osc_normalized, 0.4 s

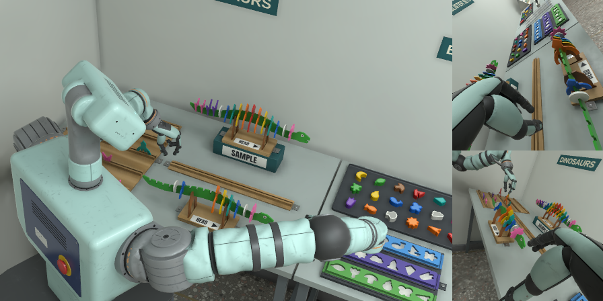R 499 -235 172, -32 32 -89, 41 89 17, 81, tips 13 -10 103, 18 89 104, 3 90 105. L 443 263 166, 3 -2 -100, -81 58 -4, 7, tips 13 -26 105, 13 -53 105, 5 -37 62. Base. Camera -416 -813 1354, 54 53 -65, 74 -67 7

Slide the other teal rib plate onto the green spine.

[0.000, 0.000, 0.000, 0.000, 0.000, 0.000, -1.00, 0.000, 0.000, 0.000, 0.000, 0.000, 0.000, 0.000, 0.000, 0.000, 0.075, 0.335, -0.076, -0.004, 0.014, 0.472, 0.83, 0.000, 0.000, 0.000, 0.000, 0.000, 0.000, 0.000, 0.000, 0.000, 0.000, 0.000, 0.000]
